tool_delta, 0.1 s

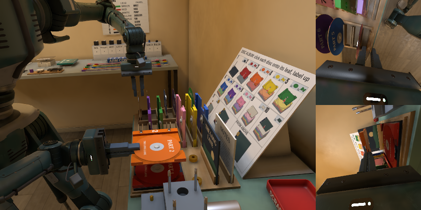R -72 330 504, 100 0 7, 0 100 1, 0. L -86 299 837, 1 100 0, -100 1 -7, 15. Base. Camera 421, -2 39 92, 100 5 0

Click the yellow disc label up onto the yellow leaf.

R500500500500500500501 L500500500500500500485 B500500500
